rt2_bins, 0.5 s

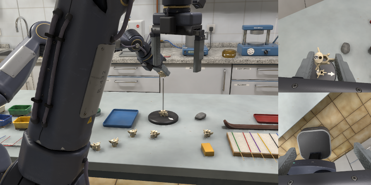R 444 -184 365, 0 0 -100, 0 -100 0, 110. L 791 124 227, 73 -8 -68, -11 -99 0, 39. Camera -86 -553 506, 69 65 -32, 68 -74 -3

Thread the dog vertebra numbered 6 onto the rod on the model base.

0 128 128 128 128 128 128 0 130 128 120 128 128 128 187
